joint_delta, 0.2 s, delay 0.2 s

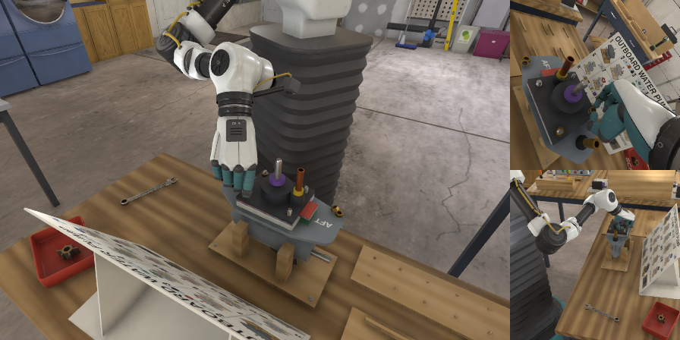R joints -9 50 112 24 -69 46, 419 -458 208, 0 0 -100, 91 -42 0, 2, tips 18 34 106, 19 57 108, 7 45 64, -10 42 58, -22 41 52. Torso joints 450. Base. Camera 781 -631 562, -70 38 -61, 47 88 1

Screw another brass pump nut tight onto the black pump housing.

R503487491493504490498t501503500i500496498r500501499l500500500 B500500500
